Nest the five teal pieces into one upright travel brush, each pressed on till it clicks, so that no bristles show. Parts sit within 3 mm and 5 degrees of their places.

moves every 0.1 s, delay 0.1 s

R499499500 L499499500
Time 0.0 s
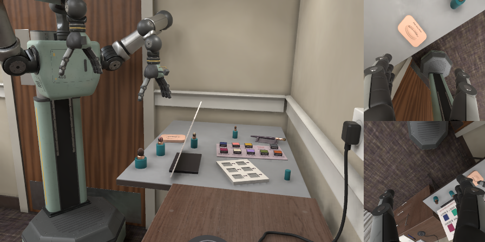C515 R401532550500600500574500567126t500425645i523574647m500574647r477574647e325454536 L469565590500600500426500433126t500576645i523426647m500426647r477426647e475476664

B503498502
B510493508
B520487517
R499501497 B530481525
B539475531
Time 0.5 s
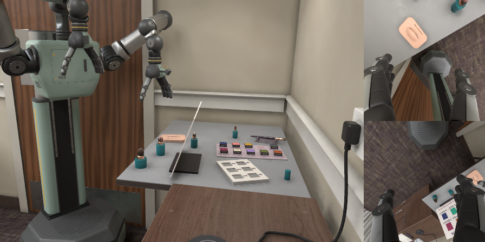C515 R406532544500600500571500570126t500425645i523574647m500574647r477574647e331454526 L473564587500600499429500430126t500576645i523426647m500426647r477426647e475476660

B546471537
B551468541
B554467543
B556466545
B555466545
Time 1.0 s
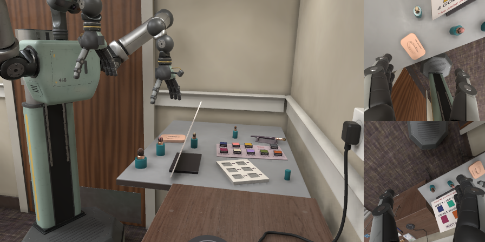C515 R424532524500600500561500579126t500425645i523574647m500574647r477574647e350454500 L484565575500600500439500421126t500576645i523426647m500426647r477426647e477476650

B553467543
B547471539
B542474534
B534478528
B525484521
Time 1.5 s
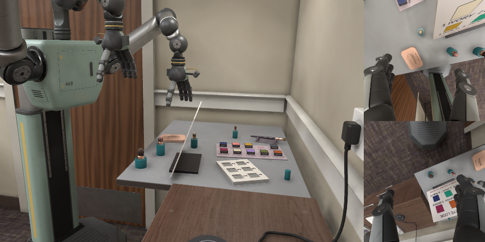C515 R447532506500600500548500588126t500425645i523574647m500574647r477574647e377454470 L499565566500600500451500413126t500576645i523426647m500426647r477426647e480476639

L498499502 B515491513
hold
R498499503
hold
hold
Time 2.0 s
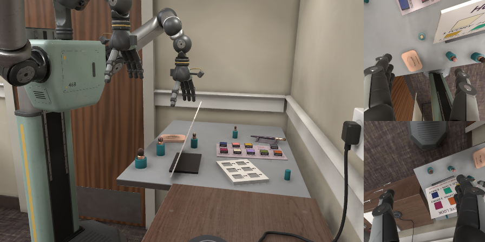C515 R452532504500600500545500589126t500425645i523574647m500574647r477574647e386454463 L501564565501600500454500411126t500576645i523426647m500426647r477426647e481476636

hold
hold
hold
hold
hold
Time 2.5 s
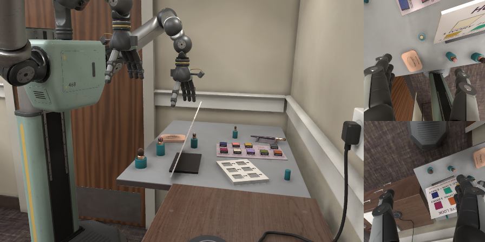C515 R452532503500600500545500589126t500425645i523574647m500574647r477574647e386454463 L502565565500600500454500411126t500576645i523426647m500426647r477426647e481476636

Li500498499r500498499
Li500490495r500490495
Li500486493r500486493
Li500480489r500480489
Li500484491r500484491
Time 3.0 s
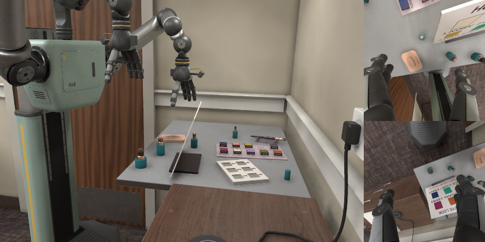C515 R452532503500600500545500589126t500425645i523574647m500574647r477574647e386454463 L502565565500600500454500411126t500576645i523416642m500426647r477416642e481476636

Li500487491r500487491
Li500491492r500491492
hold
hold
R499500494499500499500 L497501497500498500500t500496500m500504500
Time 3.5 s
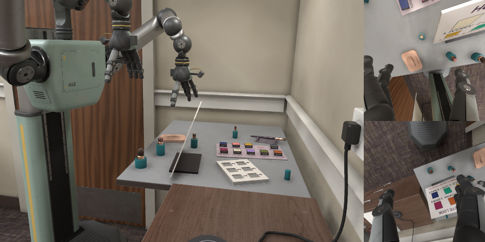C515 R452532503500600500545500589126t500425645i523574647m500574647r477574647e386454463 L502565565500600500454500411126t500576645i523399630m500426647r477399630e481476636

R500500484498500496500 L493504492501494500500t500493500m500507500
R500499470497500493500 L489508486501489499500t500490500i500499500m500510500r500499500
R500499458495500490500 L485512481502484499500t500489500m500511500
R500500452494500489500 L482514478502482500500t500490500m500511500
R501500449494500488500e472509479 L482515477502481500500t500492500m500511500
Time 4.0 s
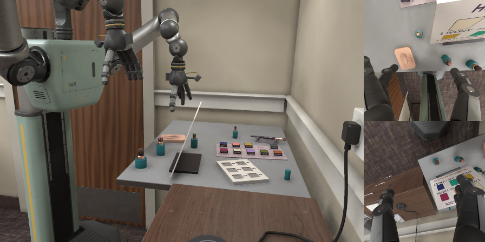C515 R453532489512599494546500589126t500425645i523574647m500574647r477574647e379456458 L497569558501600502472502404109t500565645i523396628m500438647r477396628e483476630

R501500449494500488500e471511479 L482515478501481499500t500494500m500511500
R501499450493500488500e472514479 L482516478501481499500t500495500m500511500
R501500450493500488500e473517479 L482517478501481500500t500494499m500511500
R502500450493500488500e474519478 L483518479501481500500t500493499m500511500
R502500450493500487500e477528473 L486518482501484500500t500492499m500511500
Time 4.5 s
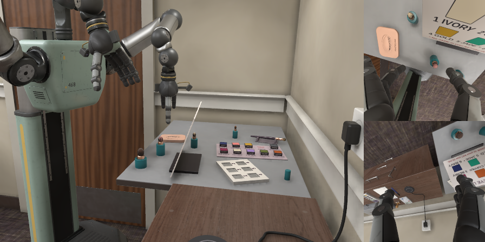C515 R455533461533593483545500589126t500425645i523574647m500574647r477574647e363463446 L487579546500600505507505400084t500556645i523397629m500454647r477397629e488479615

R502500450493500487500e479534472 L490518487501488500500t500491500m500512500
R502500450493500488500e479535475 L493513493501493500500t500491500m500512500
R502500453493500489500e481537477 L497504498t500491500m500512500
R501500460494500490500e484534481 Lt500491500m500506500
R501499470496501492500 L500499502499500500500t500491500m500506500
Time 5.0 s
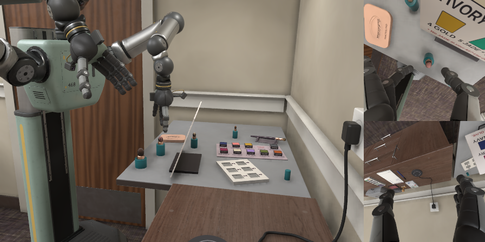C515 R456533433553581473545500589126t500425645i523574647m500574647r477574647e351481432 L483585541499600507523507403057t500545645i523397629m500470647r477397629e490483605

R500499483497501495500 Lt500490500m500504500
R500499495 Lt500489500
Lt500488500
Lt500498500m500505499
Lt500496498i500502502m500510497r500502502
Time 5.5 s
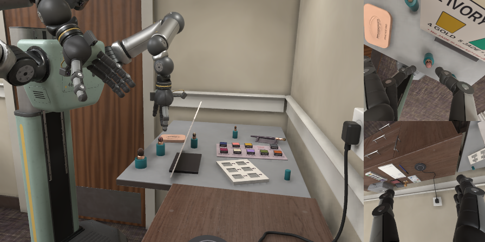C515 R457533426557577470546500589126t500425645i523574647m500574647r477574647e346488429 L483585541499600506523506403038t500531645i523397629m500475647r477397629e490483606

Lt500498500i500501500m500500499r500501500
Lt500498500m500499500
R499498503 L499498501t500495499i500501500m500502499r500501500
L499498502t500498500i500497497m500497501r500497497
R499498503 L499499502i500496496m500500501r500496496
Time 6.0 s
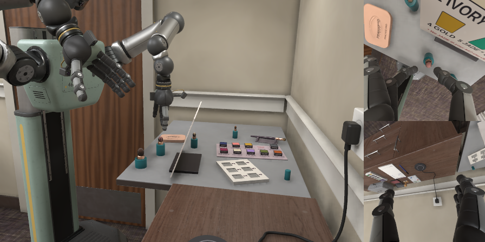C515 R457533427557577470546500589126t500425645i523574647m500574647r477574647e346488429 L483585541499600506523506403031t500528644i523402633m500480645r477402633e490483606

Lt500499501m500496502
Li500498498m500497501r500498498
L499500500m500498500
L497502498t500499500i500495496
L495505495r500498498
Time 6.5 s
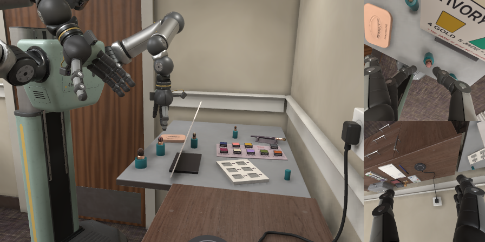C515 R457532427557577470546500589126t500425645i523574647m500574647r477574647e346488429 L483585541499600506523506403033t500527645i523403634m500476647r477403634e490483606

L495511493r500497497
L495516493
R500499501 L497522496
L498526500r500495496
L499523501
